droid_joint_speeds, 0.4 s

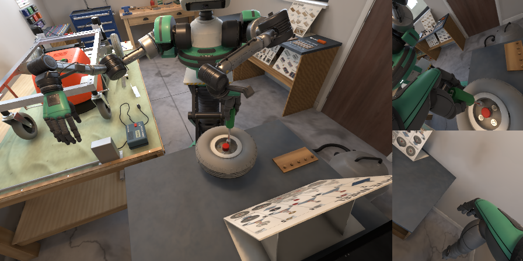R joints 64 52 -23 66 72 -87 -29, 584 -435 281, 0 0 -100, 89 46 0, 95, tips 15 -8 124, 21 102 126, 4 102 125, -12 103 122, -27 100 104. L joints 114 11 -117 63 128 -116 -164, 472 103 254, 0 -1 -100, 86 -51 1, 24, tips 15 -27 124, 24 -66 125, 7 -66 125, -10 -43 56, -22 -42 51. Torso joints 320. Base. Camera 1016 49 690, -72 -11 -69, -8 99 -7

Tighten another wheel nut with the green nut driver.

[0.00, 0.00, 0.00, 0.00, 0.00, 0.00, 0.00, 0.01, 0.000, 0.000, 0.000, 0.000, 0.000, 0.000, 0.000, 0.000, 0.000, 0.000, 0.000, 0.000, 0.000, 0.000, 0.000, 0.02, 0.00, -0.06, -0.02, 0.09, 0.04, 0.07, 0.71, -0.002, 0.038, 0.010, 0.004, -0.025, 0.005, 0.001, -0.023, 0.006, 0.000, 0.000, 0.000, 0.000, 0.000, 0.000, 0.000, 0.000, 0.000, 0.000]
